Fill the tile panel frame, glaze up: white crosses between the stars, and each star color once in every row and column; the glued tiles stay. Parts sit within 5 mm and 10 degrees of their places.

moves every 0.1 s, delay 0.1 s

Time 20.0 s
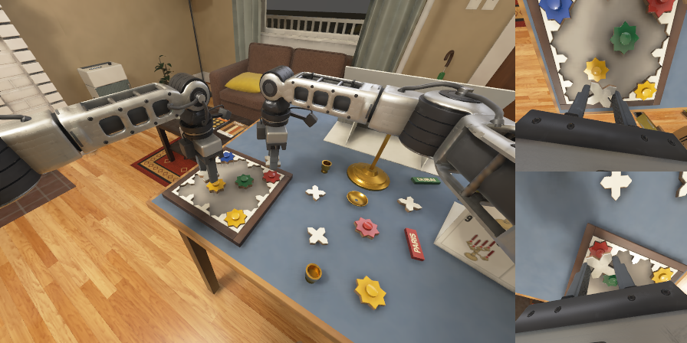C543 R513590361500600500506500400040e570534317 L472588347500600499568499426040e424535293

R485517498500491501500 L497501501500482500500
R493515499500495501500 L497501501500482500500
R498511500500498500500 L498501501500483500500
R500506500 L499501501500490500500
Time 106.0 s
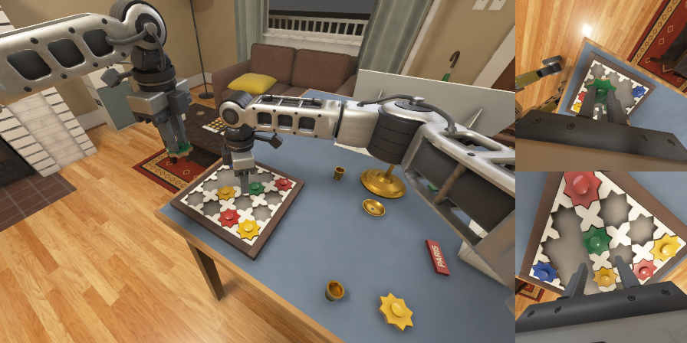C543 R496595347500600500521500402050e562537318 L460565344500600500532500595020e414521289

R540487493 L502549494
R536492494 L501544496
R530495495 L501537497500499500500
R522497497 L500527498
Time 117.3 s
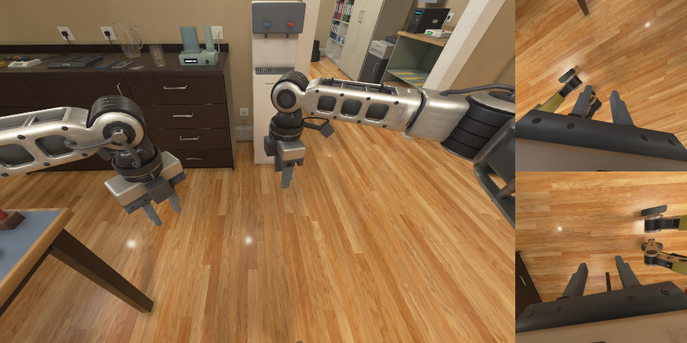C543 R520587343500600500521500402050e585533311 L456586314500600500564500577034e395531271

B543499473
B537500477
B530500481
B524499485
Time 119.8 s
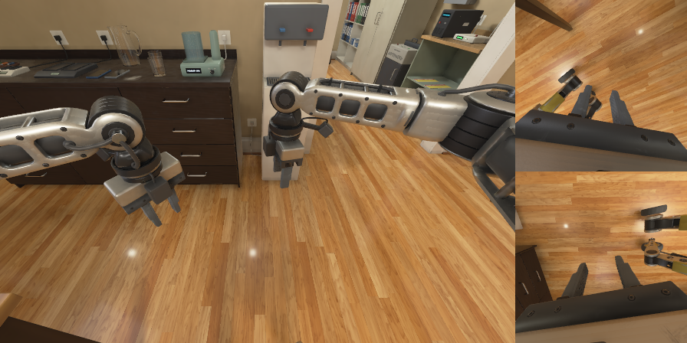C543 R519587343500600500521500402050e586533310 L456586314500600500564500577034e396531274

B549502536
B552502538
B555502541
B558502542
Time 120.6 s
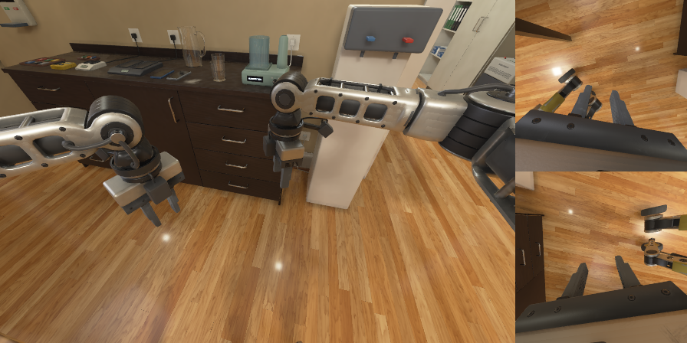C543 R519587343500600500521500402050e585533314 L456586314500600500564500577034e395531275

B567503549
B569503551
B571504552
B572504553
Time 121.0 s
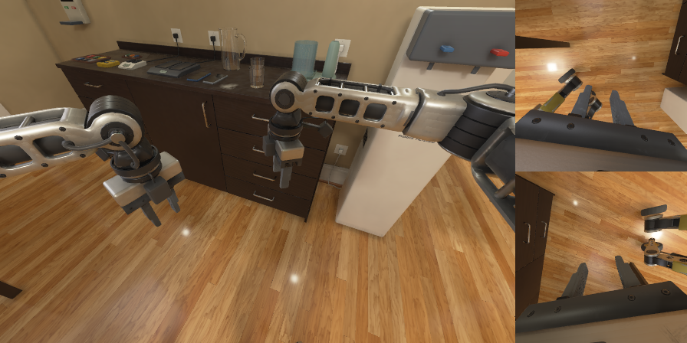C543 R519587343500600500521500402050e587533308 L456586314500600500564500577034e397531273

B572504553
R500500500 B573503554
B574503555
B575504555
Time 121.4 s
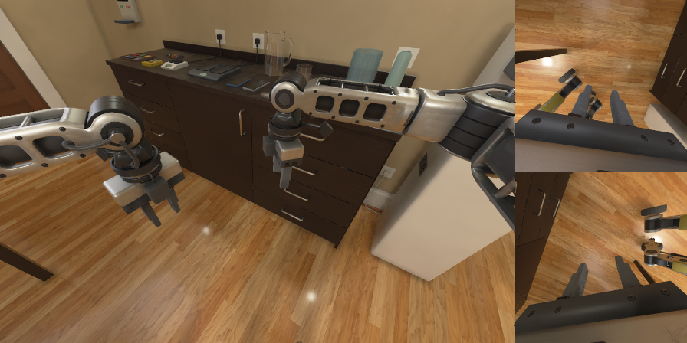C543 R519587343501600500521500402050e587533308 L456586314500600500564500577034e397531273

B575504555
B575504555
B574504555
B574504554
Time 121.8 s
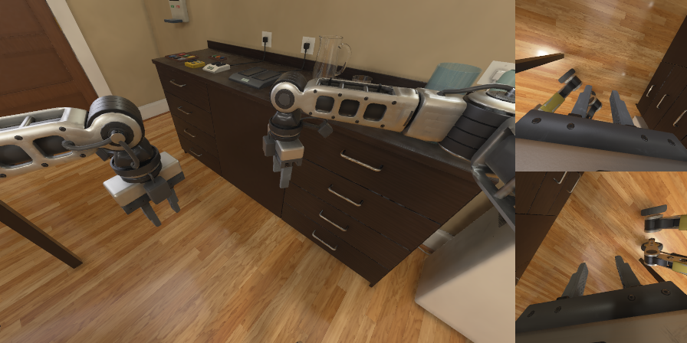C543 R519587343500600500521500402050e587533308 L456586314500600500564500577034e397531273

B574503554
B573503553
B572503553
B571504552
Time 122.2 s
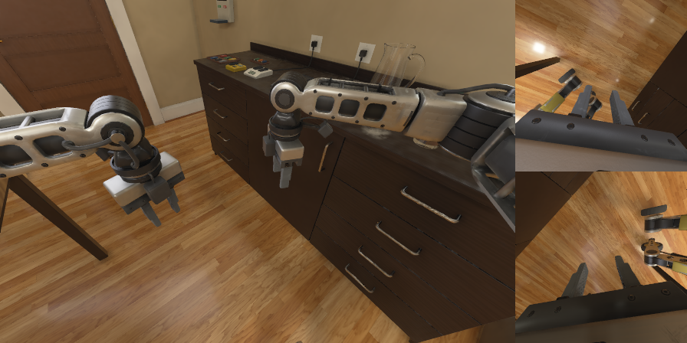C543 R519587343500600500521500402050e587533308 L456586314500600500564500577034e397531273

B570504551
B568503550
B566502549
B564503547
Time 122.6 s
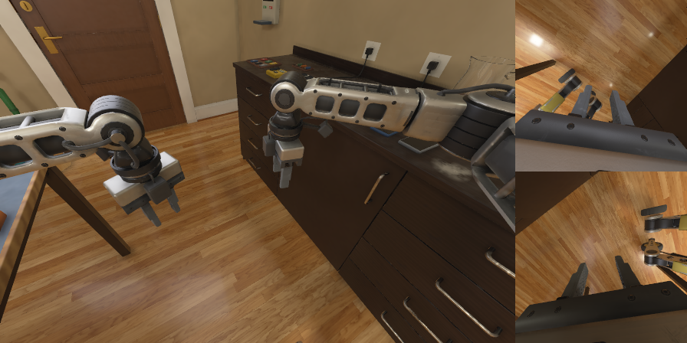C543 R519587343501600500521500402050e587533308 L456586314500600500564500577034e397531273

B562503546
B560502545
B558502543
B556502540
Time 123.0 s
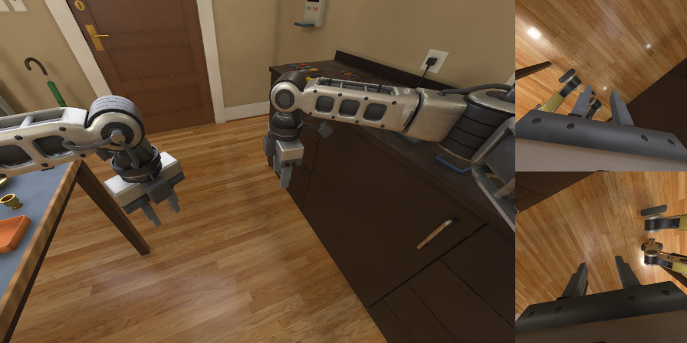C543 R519587343501600500521500402050e587533309 L456586314500600500564500577034e396531273

B553502538
B550502537
B547502535
B545501533
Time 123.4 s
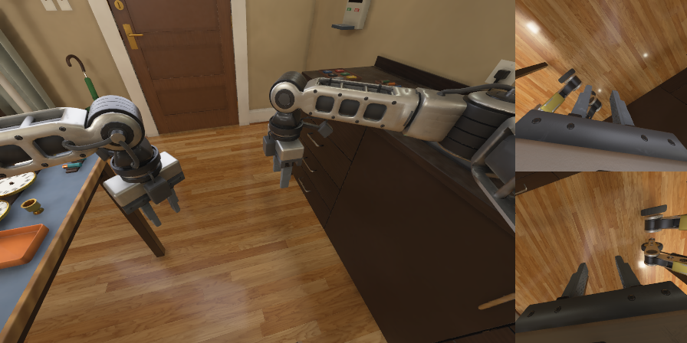C543 R519587343501600500521500402050e586533310 L456586314500600500564500577034e396531274

B541501530
B538501528
B535501525
B531500523
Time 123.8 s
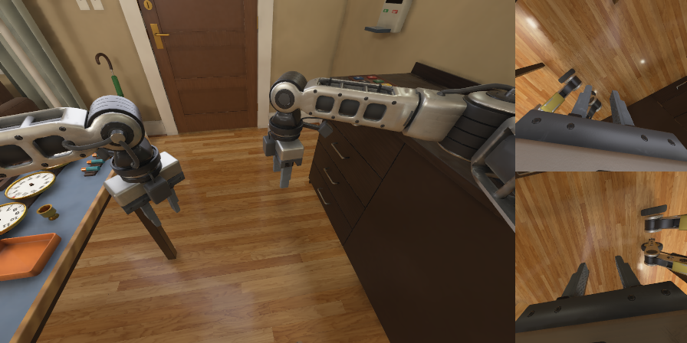C543 R519587343501600500521500402050e586533311 L456586314500600500564500577034e396531274

R501500500 B527500520
B524500518
L501500500 B520500515
B517500512
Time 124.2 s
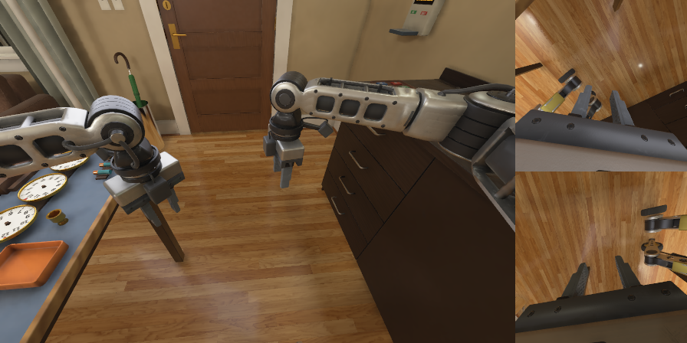C543 R519587343501600500521500402050e585533312 L456586314500600500564500577034e396531274

B513500509
B509500507
B505500504
hold
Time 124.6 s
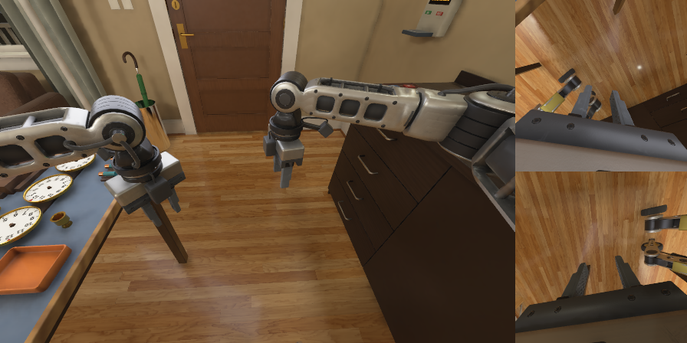C543 R519587343501600500521500402050e585533313 L456586314500600500564500577034e395531275

hold
hold
B504500504
B512500512
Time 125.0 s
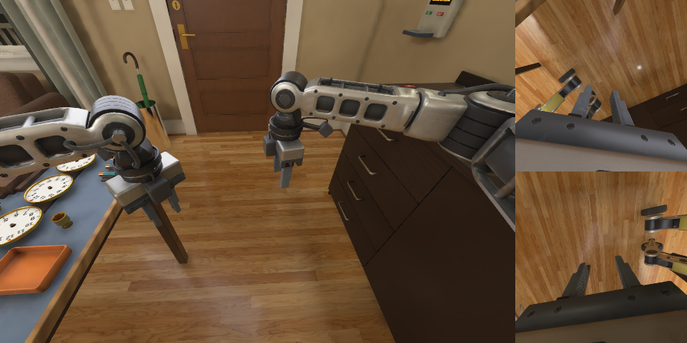C543 R519587343500600500521500402050e585533313 L456586314500600500564500577034e395532275

B522500523
R499501501 L499501501 B531501533
B540502542
B548502551
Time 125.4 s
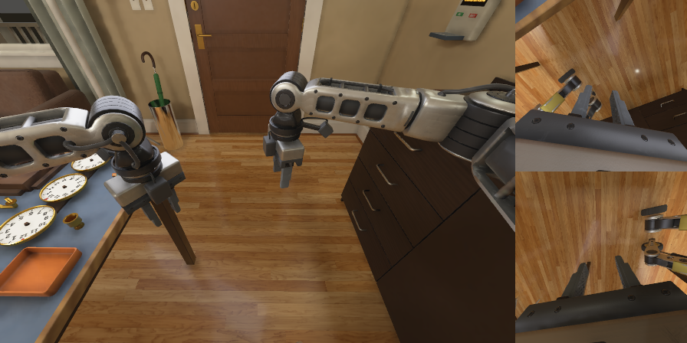C543 R519587343500600500521500402050e586533310 L456586314500600500564500577034e396532275

R499501501 B555503558
B560503564
L499500500 B564504567
R499500500 B566504570
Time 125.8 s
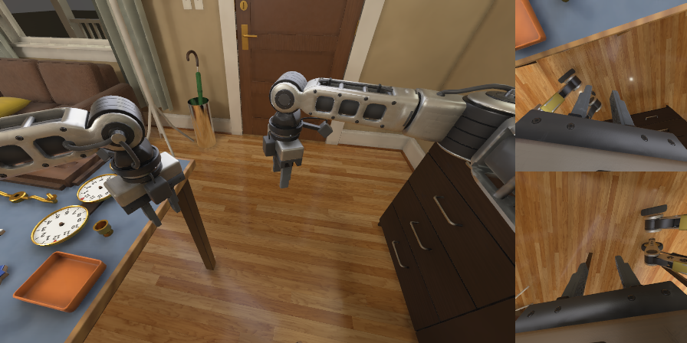C543 R519587343500600500521500402050e587533308 L456586314500600500564500577034e397532274

B566505571
B565505570
B563504566
B559503562
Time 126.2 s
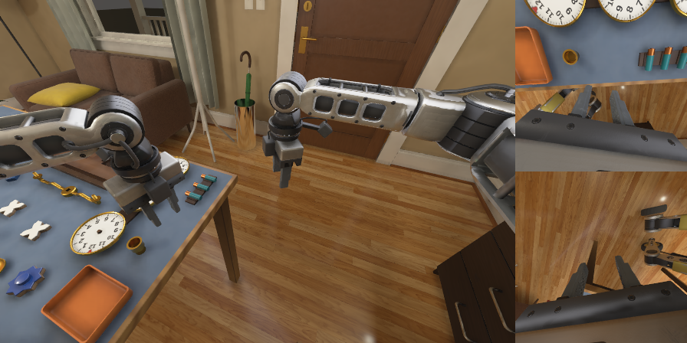C543 R519587343501600500521499402050e587533308 L456586314500600500564500577034e397531274

B553503557
B546502550
R500499499 B538502541
B530501532
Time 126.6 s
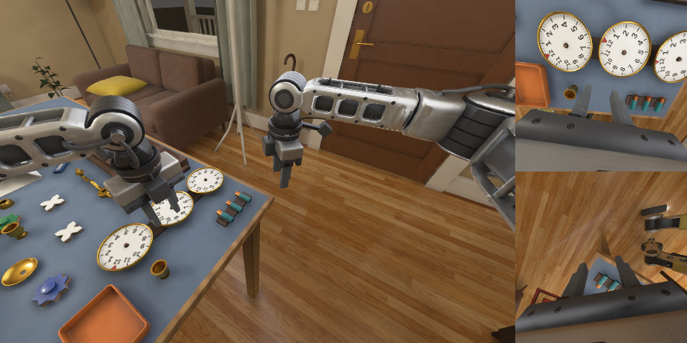C543 R519587343501600500521499402050e586533310 L456586314500600500564500577034e396531274

R501499499 B520500521
B510500511
R502499499 L502499499
hold
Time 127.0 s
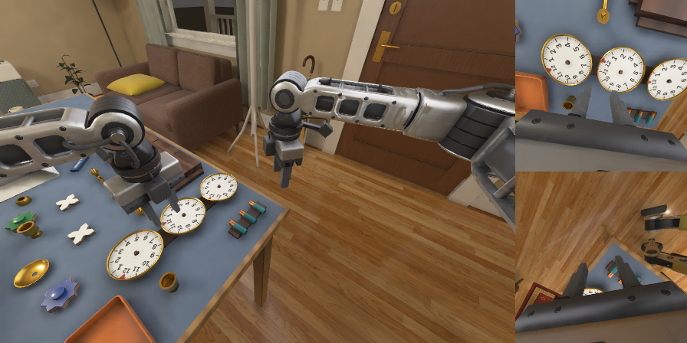C543 R519587343501600500521499402050e585533313 L456586314500600500564500577034e395531275

L500500500
hold
hold
hold
R506500500500502500500 L493500502500500500521
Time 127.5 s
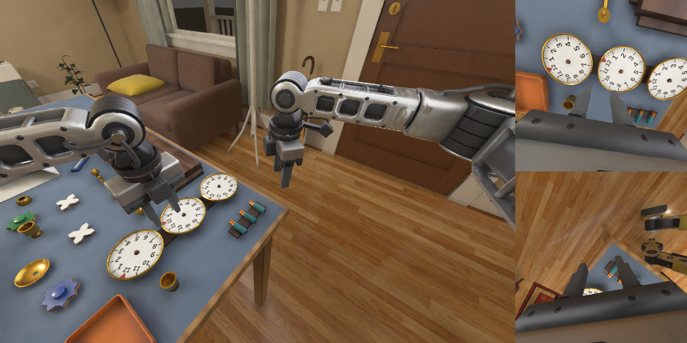C543 R519587343500600500521500402050e585533313 L456586314500600500564500577034e395531275

R514500500500505500500 L484501505
R524500499500508500500 L471502509500499500500
R533499499500511500500 L461502513
R541499499500514500500 L454502515500499500500
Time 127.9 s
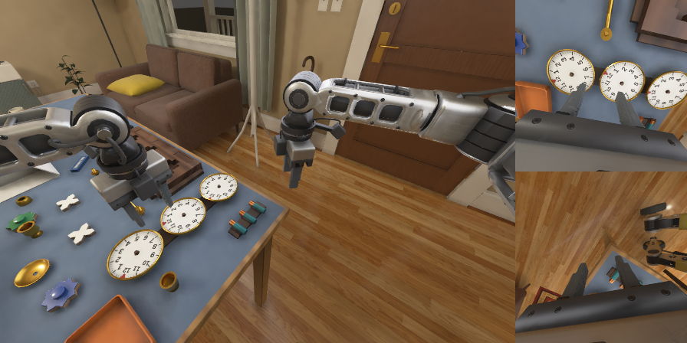C543 R527587343500600500512500401050e590533311 L447587317500600500563500577055e392532271

R546499499500516500500 L450503516500499500500
R547499499500516500500 L448503516500499500500
R547499499500516500500 L449503516500498500500
R544500499499515500500e526497477 L449503516
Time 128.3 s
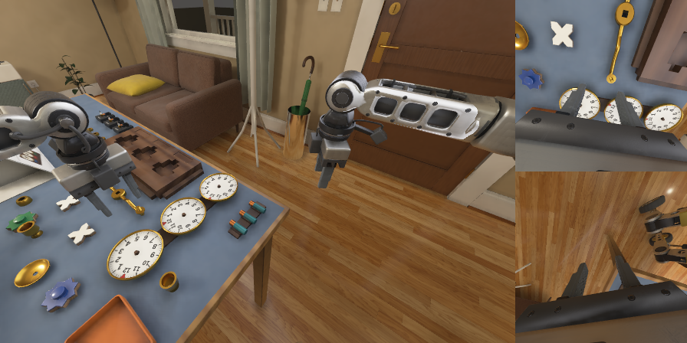C543 R547586343500600500488500401050e605533302 L424588324501600500562500578055e386532264

R540500498499513500500e522494479 L449502516501499501500
R533500499500511500500 L449503516501499501500
R525500499500509500500 L448503517
R518500500500506499500 L448502517500498500500
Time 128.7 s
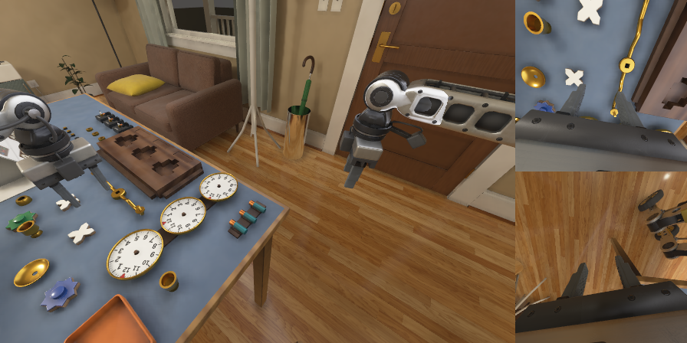C543 R563586342500600500469500405050e615531293 L402589331501600500561500580055e385532261

R512500500500504499500 L449503517
R506500500 L452505516
R502500500 L456509515501499501500
L467515512
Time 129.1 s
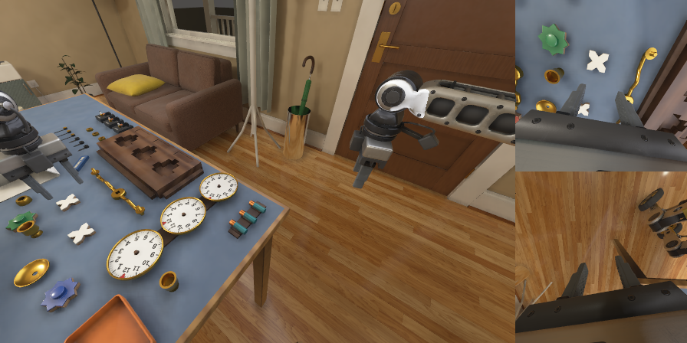C543 R568586342500600500465500406050e617531289 L380591338501600500559499581055e388533265

L479519508500499501500
L490518504
L497514502
L500508501
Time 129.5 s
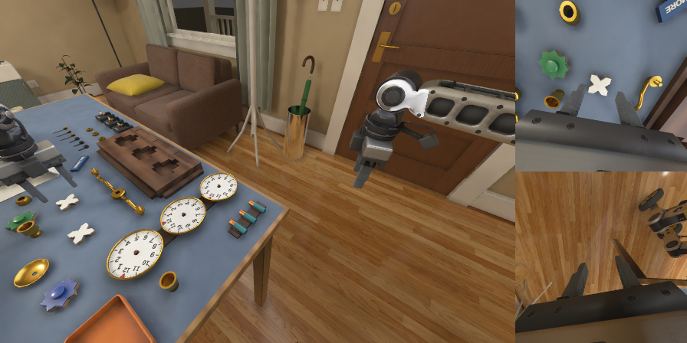C543 R568586342500600500465500406050e617531289 L371598340501600500558500581055e393536272

hold
hold
hold
L500503499
L500508498
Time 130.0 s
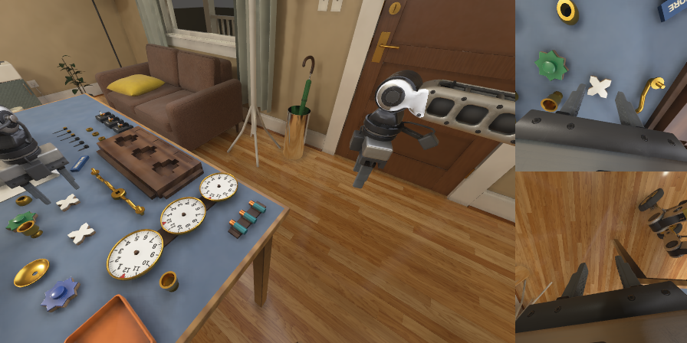C543 R568586342500600500465500406050e617531290 L372600341500600500558500581055e393537272

L500513497
L501515498
L501513499
L500510500
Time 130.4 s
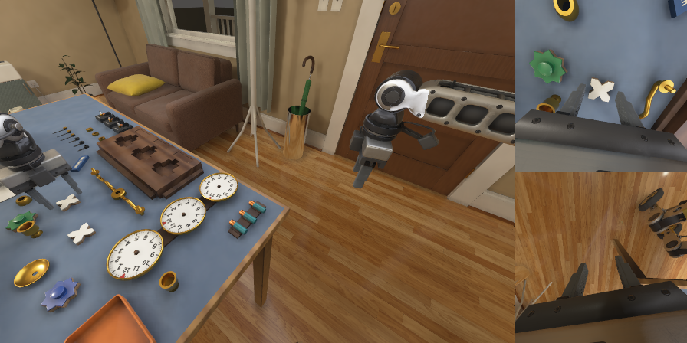C543 R568586342500600500465500406050e617531290 L372605340500600500558500581055e393539271

L500507500
L500504500
hold
hold
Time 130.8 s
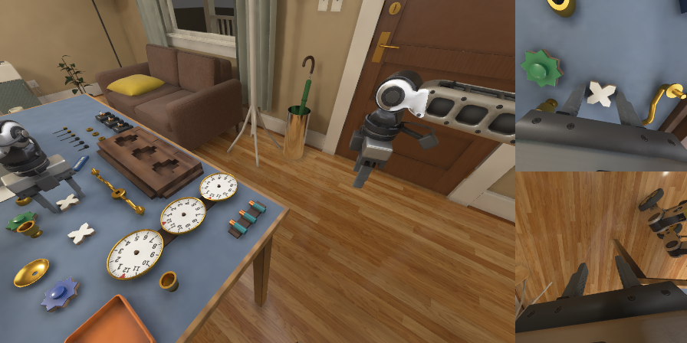C543 R568586342500600500465500406050e617531290 L372608339500600500558500581055e394541272

L500500500500500500460
L500500500500500500460
L500500500500500500460
L500500500500500500490
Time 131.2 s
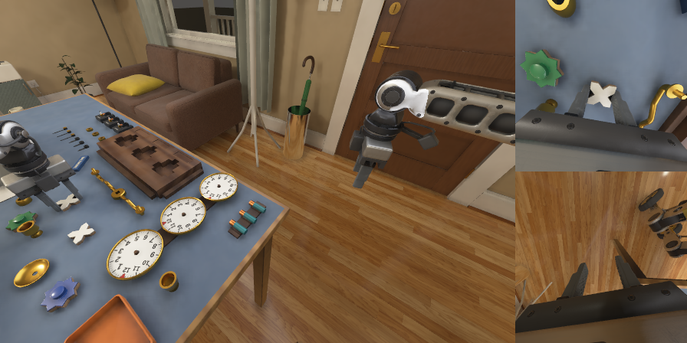C543 R568586342500600500465500406050e617531290 L372608339500600500558500581040e394541272

L500500500500500500490
L500500500500500500490
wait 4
L500493500
L501485500
L502474498
L504465496
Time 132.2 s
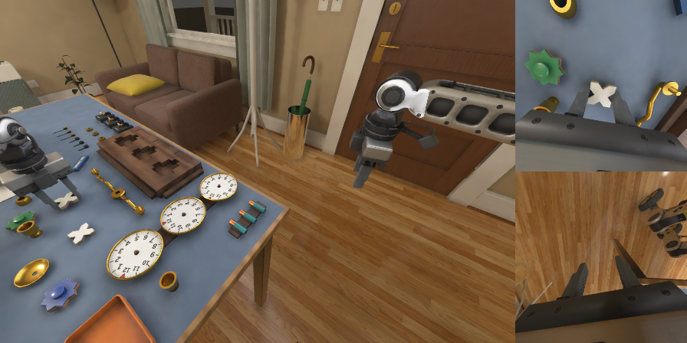C543 R568586342500600500465500406050e617531290 L372605340500600500558500581040e393539271

L509459492e487479486
L515457487e485479481
L521459483e484483478
L526463480e487486478
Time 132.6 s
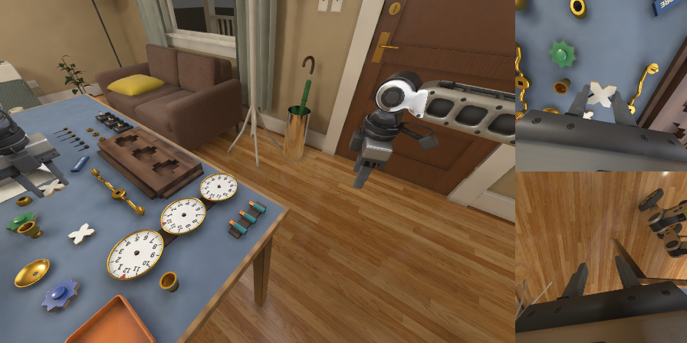C543 R568586342500600500465500406050e617531290 L376588336500600501558500581040e387532265

L528466478
L529467476
L530468476
L530468477
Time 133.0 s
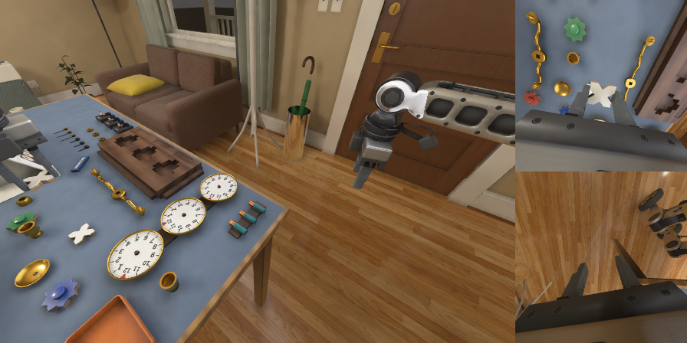C543 R568586342500600500465500406050e617531290 L388573327500600501558500581040e382526255

L528470478
L525472480
L521477483
L517482487
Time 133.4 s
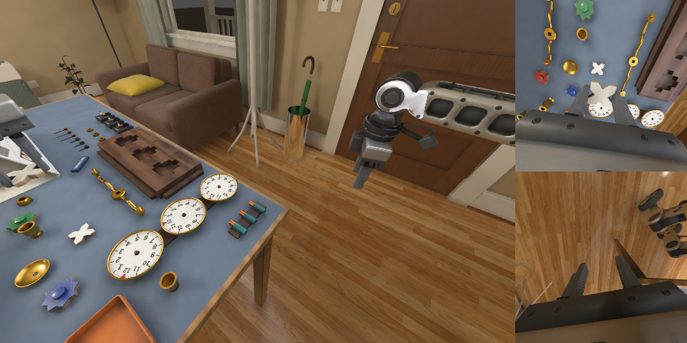C543 R568586342500600500465500406050e617531290 L400559317500600501558500581040e380523250

L512487491
L508491494500500500500
L504496497
hold
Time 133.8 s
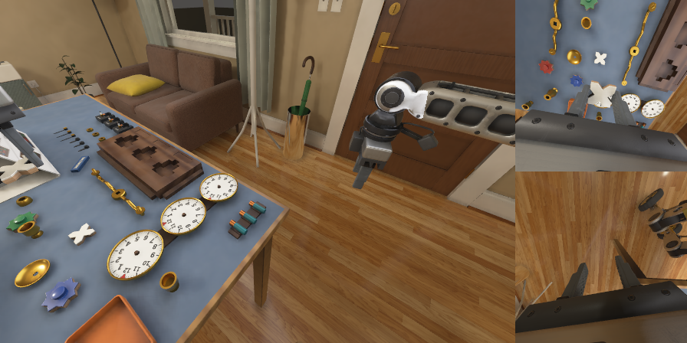C543 R568586342500600500465500406050e617531290 L405553312500600500558500581040e380521249

hold
hold
B499500504
B499500511
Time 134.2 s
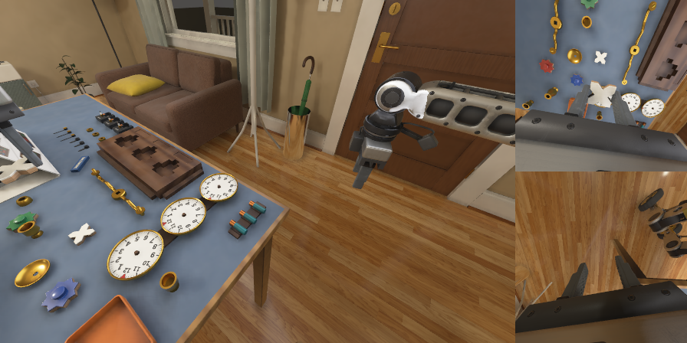C543 R568586342500600500465500406050e617531290 L405553312500600500558500582040e380521249

B498500520
L500500500 B498500528
R499500500 L500500499 B497500535
B496500542
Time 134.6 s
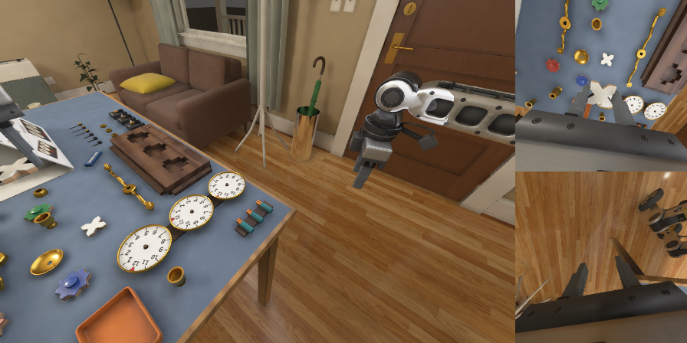C543 R568586342500600500465500406050e617531290 L406553312500600500558500582040e380521249

B496500549
B496500555
R499500501 L499500500 B495500561
B494499566
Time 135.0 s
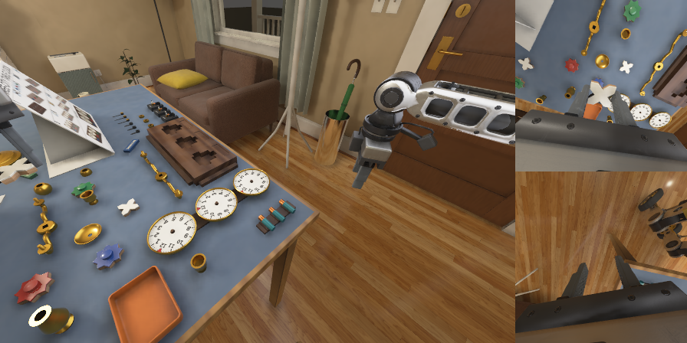C543 R568586342500600500465500406050e617531290 L406553312500600500558500582040e379521249

B494499570
B494500574
B494500577
B493499579
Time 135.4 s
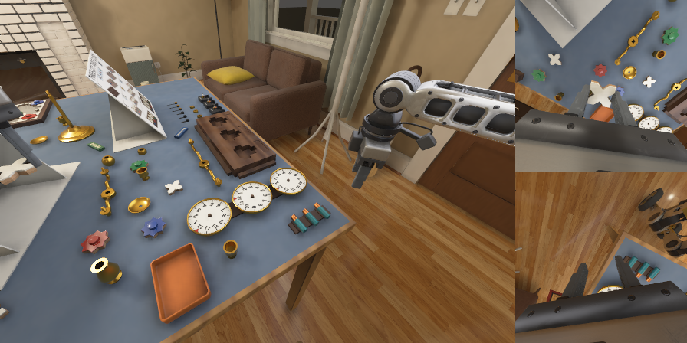C543 R567587342500600500465500406050e617531290 L405553312500600500558500582040e379521248

L500500499 B493499581
B493500582
B494500581
B494499580
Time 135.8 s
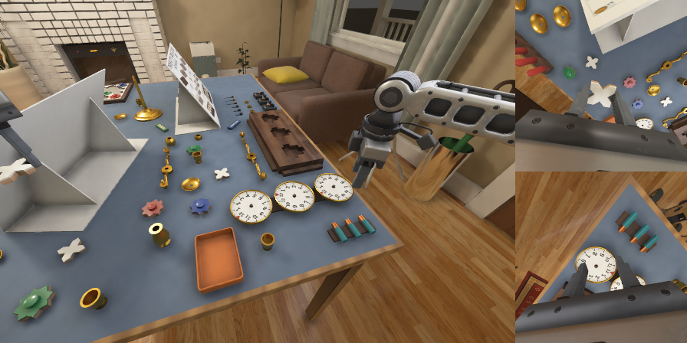C543 R567586342500600500465500406050e617531290 L405553312500600500558500582040e379521248

B494499578
B494500575
B494500572
B494500568
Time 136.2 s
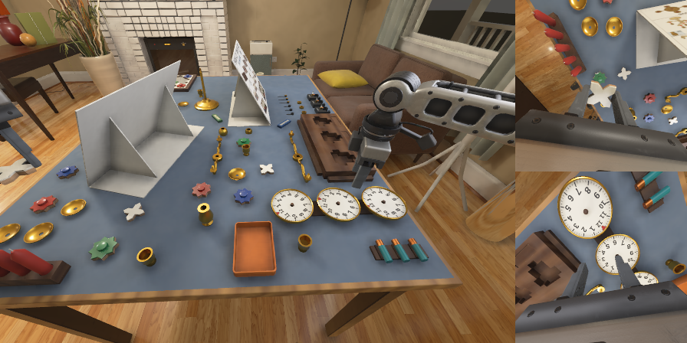C543 R567586342500600500465500406050e617531290 L405553312500600500558500581040e379521248

B494499564
B495499558
B496500552
L501500501 B497500545
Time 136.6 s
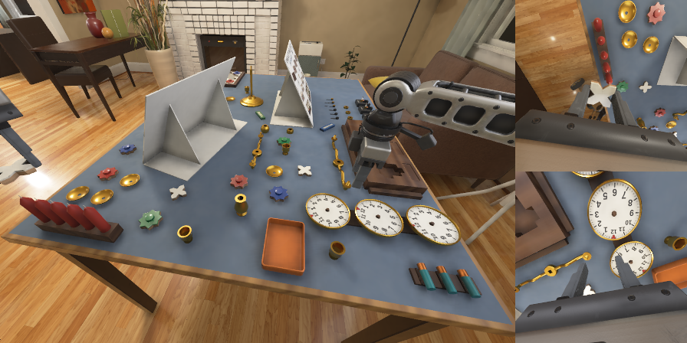C543 R567586342501600500465500406050e617531290 L405553312500600500558500581040e379521248

B497500538
R501500499 B497500531
B498500523
B499500515
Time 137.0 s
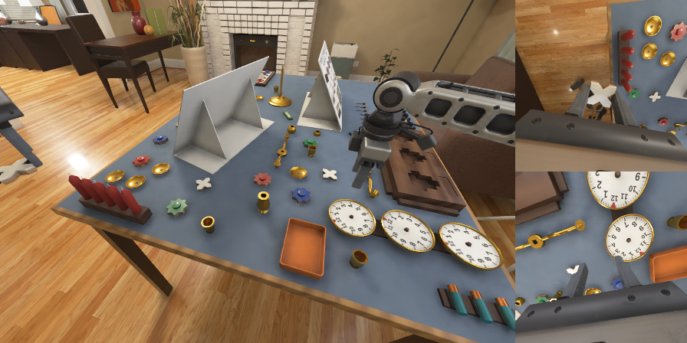C543 R567586342501600500465500406050e617531290 L405553312500600500558500581040e379521249

R501500500 L501500501 B500500507
R501500500
hold
hold
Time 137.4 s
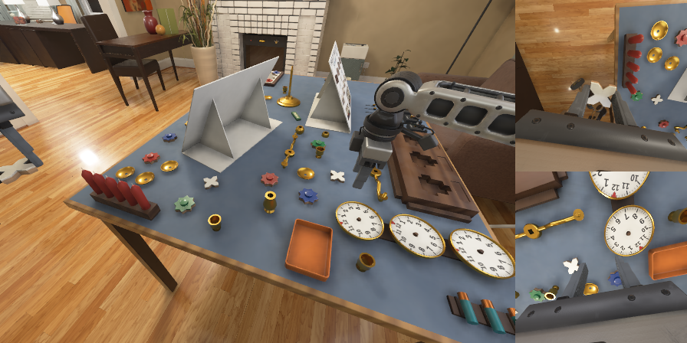C543 R568586342501600500465500406050e617531290 L406553312500600500558500581040e380521249

hold
R500500502500503500505
R500501504500507500500
R500502507500511500500
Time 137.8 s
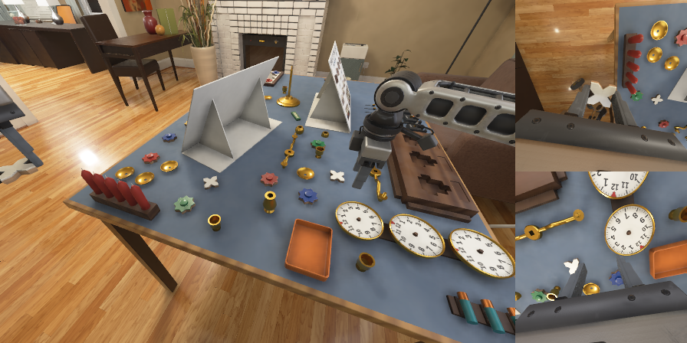C543 R568586343500600500462500408055e617531290 L406553312500600500558500581040e380521249

R501502510500514500500
R501502512500516500500
R500502512500517500500
R500502512500518500500
